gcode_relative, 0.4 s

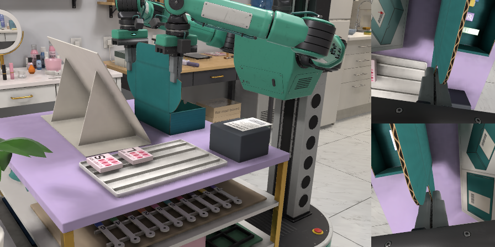R 695 -69 173, 0 3 -100, 100 0 0, 1. L 696 187 180, 1 -3 -100, -100 0 -1, 1. Base. Camera 1355 1118 406, -57 -76 -30, -80 59 3

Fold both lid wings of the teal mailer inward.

T1 G91 G1 X-9.8 Y0.7 Z-0.1 A0.0 B-0.1 C-17.2 S0.3
T2 G91 G1 X-10.2 Y-1.8 Z-0.3 A-0.5 B0.0 C17.3 S0.3
